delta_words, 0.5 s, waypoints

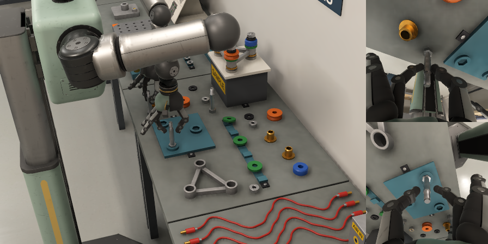R -96 975 1415, -2 100 2, -100 -2 5, 28, tips 0 -24 145, 23 91 138, 0 22 147, -23 94 137. L -183 995 1652, -21 96 -17, 62 -1 -79, 13, tips 0 17 146, 23 -99 133, 0 -14 147, -23 -99 133. Base. Camera 1067, -3 56 83, 100 6 0

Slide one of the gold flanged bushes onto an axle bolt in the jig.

R right 24 up 61 away 2 ccw 9 open 9t500496500i500510492m500505500r500508493 L up 20 near 2 cw 1 close 13t500487494i500508506m500518491r500508506 B500500500
